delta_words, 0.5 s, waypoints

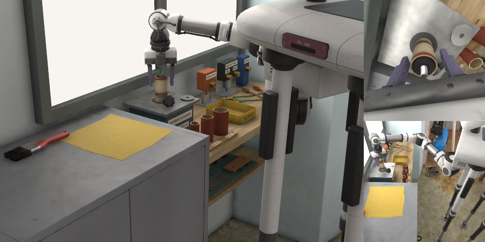R -72 621 1922, 2 100 0, 100 -2 5, 62. Base. Camera 815, 0 37 93, 100 0 0

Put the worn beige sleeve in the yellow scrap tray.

R right 0 close 23 B500501500
